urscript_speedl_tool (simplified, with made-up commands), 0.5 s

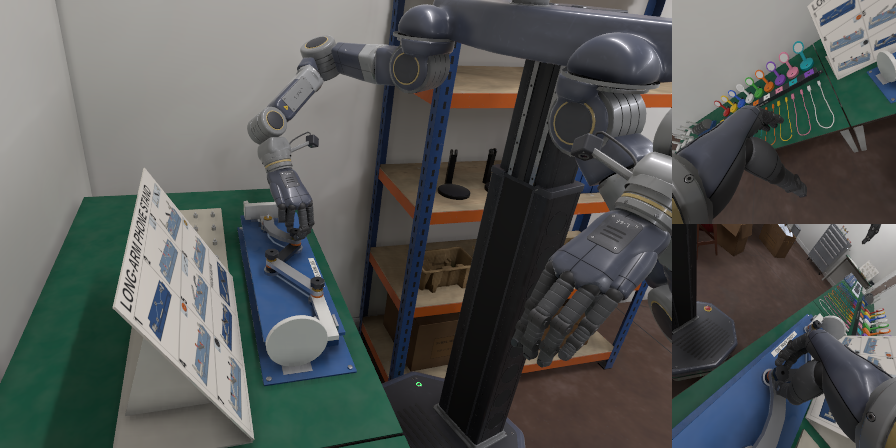R -54 518 938, 0 100 0, 56 0 -83, 19, tips 10 28 124, 25 61 125, 6 63 126, -10 43 56, -22 42 51. L 271 333 421, 0 100 0, 87 0 50, 96, tips 15 12 123, 21 -106 124, 4 -106 125, -13 -107 122, -28 -104 102. Base. Camera 613, 3 47 88, 100 -6 0

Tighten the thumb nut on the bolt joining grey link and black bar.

right: speedl(in_tool([-0.001, -0.002, 0.001, 0.01, 0.02, 0.61]), a=5)
right: rq_move(242)
right: set_thumb([0.004, 0.000, 0.000])
right: set_index([0.000, 0.000, 0.000])
right: set_middle([0.000, 0.000, 0.000])
right: set_ring([0.000, 0.000, 0.000])
right: set_little([0.000, 0.000, 0.000])
left: speedl(in_tool([0.000, -0.001, 0.000, 0.00, 0.00, 0.00]), a=5)
left: rq_move(0)
left: set_thumb([0.000, 0.000, 0.000])
left: set_index([0.000, 0.000, 0.000])
left: set_middle([0.000, 0.000, 0.000])
left: set_ring([0.000, 0.000, 0.000])
left: set_little([0.000, 0.000, 0.000])
set_base([0.000, 0.000, 0.000])
